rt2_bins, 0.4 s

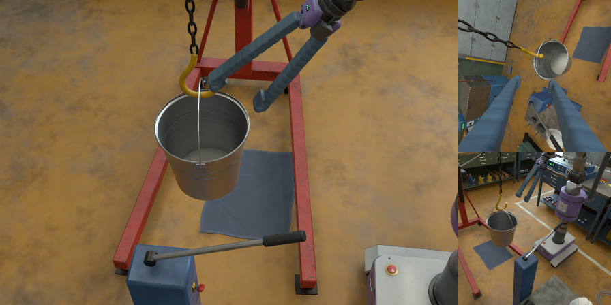R 772 8 1201, 62 6 -79, -77 -16 -62, 110. Camera 643 1008 2198, 10 -63 -77, -99 -13 -3

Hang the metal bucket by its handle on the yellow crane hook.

1 128 128 128 128 128 128 108
